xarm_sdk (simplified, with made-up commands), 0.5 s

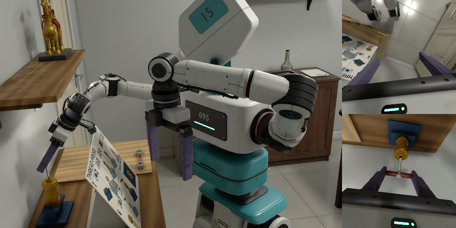R 586 -364 224, 49 -33 -81, 56 83 0, 79. L 411 159 359, 0 0 -100, 0 100 0, 128. Base. Camera 892 840 810, -55 -76 -35, -80 60 -6
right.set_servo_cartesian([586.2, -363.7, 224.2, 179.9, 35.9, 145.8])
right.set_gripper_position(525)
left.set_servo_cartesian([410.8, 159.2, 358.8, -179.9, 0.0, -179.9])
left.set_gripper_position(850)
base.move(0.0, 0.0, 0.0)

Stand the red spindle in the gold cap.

right.set_servo_cartesian([584.8, -363.1, 217.3, 179.9, 35.9, 145.8])
right.set_gripper_position(460)
base.move(-0.2, 0.0, 0.0)
